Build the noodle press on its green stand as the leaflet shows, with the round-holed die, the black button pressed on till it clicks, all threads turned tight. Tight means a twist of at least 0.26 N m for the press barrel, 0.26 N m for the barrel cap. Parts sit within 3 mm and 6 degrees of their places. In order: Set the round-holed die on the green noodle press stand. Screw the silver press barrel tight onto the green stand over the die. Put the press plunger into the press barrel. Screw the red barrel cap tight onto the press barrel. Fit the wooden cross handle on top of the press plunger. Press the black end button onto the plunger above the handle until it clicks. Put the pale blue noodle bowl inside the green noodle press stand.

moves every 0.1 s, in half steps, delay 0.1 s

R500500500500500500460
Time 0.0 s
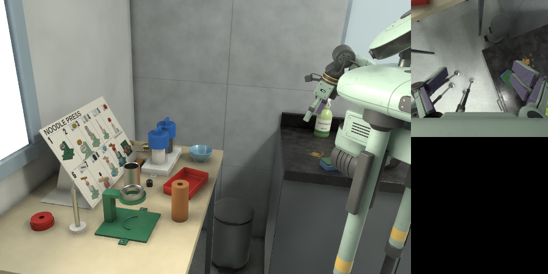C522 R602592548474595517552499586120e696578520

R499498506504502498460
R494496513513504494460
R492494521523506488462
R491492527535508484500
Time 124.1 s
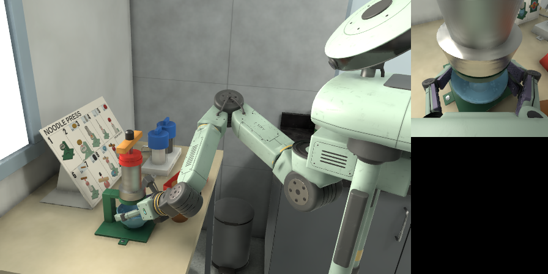C522 R450643460434552555564500577102e520574503

R499510502
hold
hold
R500500500500500500500
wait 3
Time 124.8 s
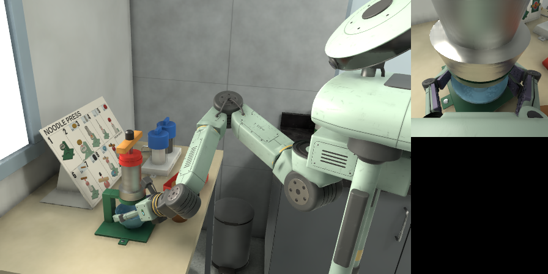C522 R449644461434551555564500577102e520575504

R500500500500500500518
hold
hold
hold
hold
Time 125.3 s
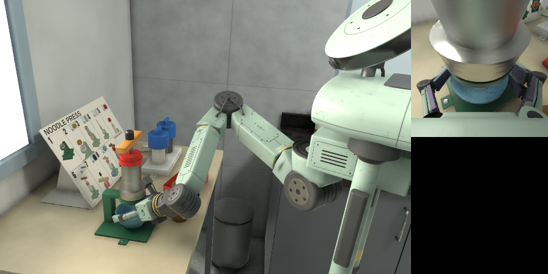C522 R449644461434551555564500577114e520575504

hold
hold
R513498489
R532494475498500499500
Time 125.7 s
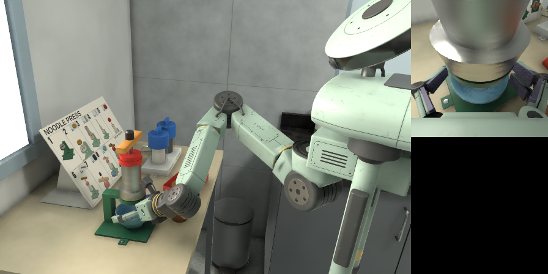C522 R449644461434551555564500577120e520575504

R553486455496500495500
R572476439492500490500
R586462428485500482500
R591452424477500472500e500488493
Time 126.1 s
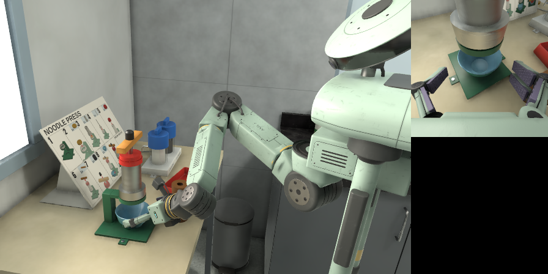C522 R462640450436557552563501577120e518574502

R584450431473502467500
R575454438474502466500
R557464453479500473500e504488498
R538476469485500482500e513468494
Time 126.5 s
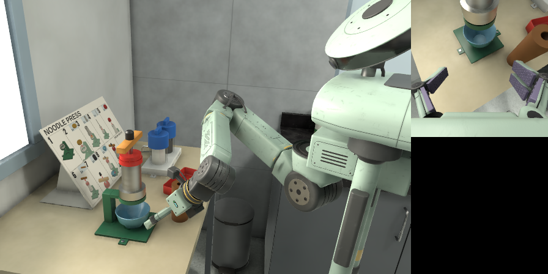C522 R479630436451578540564500577120e518573501

R519488484e512470496
Re505486496
R501500498499500497500
hold
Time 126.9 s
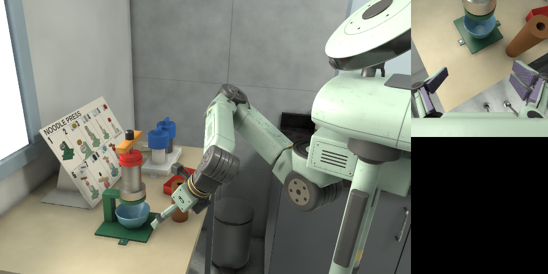C522 R482628433455582537564500577120e520568500

hold
hold
hold
hold
